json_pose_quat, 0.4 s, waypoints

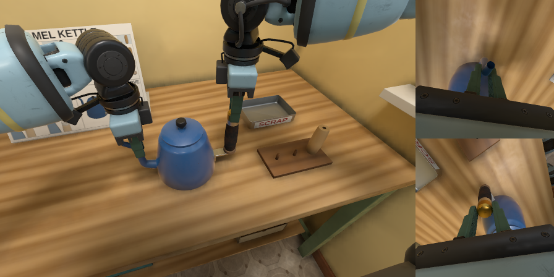R 545 -169 963, 0 0 -100, -96 29 0, 28. L 545 57 900, -1 0 -100, 100 6 -1, 14. Camera 218 -21 1231, 68 -18 -71, -25 -97 0
{"right": {"position": [0.545, -0.169, 0.963], "rotation": [0.002, -0.596, 0.803, -0.001], "gripper": 0.028}, "left": {"position": [0.545, 0.057, 0.900], "rotation": [0.003, -0.684, -0.730, 0.001], "gripper": 0.014}}

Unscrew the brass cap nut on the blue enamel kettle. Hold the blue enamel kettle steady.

{"right": {"position": [0.545, -0.168, 0.963], "rotation": [0.002, -0.707, 0.707, 0.000], "gripper": 0.000}, "left": {"position": [0.545, 0.058, 0.900], "rotation": [0.002, -0.684, -0.729, 0.001], "gripper": 0.009}}
